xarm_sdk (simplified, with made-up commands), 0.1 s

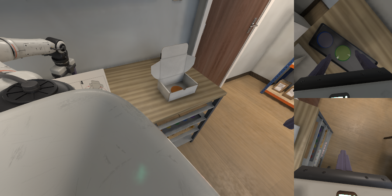R 580 -38 1060, 23 0 -97, 0 -100 0, 0. L 51 786 899, -14 14 -98, 69 72 0, 100. Base. Head 54 46. Camera 117 66 1362, 40 57 -72, 81 -58 0
right.set_servo_cartesian([580.2, -38.1, 1060.1, -179.9, -13.0, -0.3])
right.set_gripper_position(0)
left.set_servo_cartesian([50.9, 785.7, 898.8, -180.0, -11.5, 136.2])
left.set_gripper_position(663)
base.move(0.0, 0.0, 0.0)
head.move(54.5, 45.9)

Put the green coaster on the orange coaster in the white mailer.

right.set_servo_cartesian([579.8, -38.4, 1060.4, -179.9, -13.1, -0.3])
right.set_gripper_position(1)
left.set_servo_cartesian([50.5, 785.8, 898.9, -180.2, -11.5, 136.3])
base.move(0.0, 0.1, 0.0)
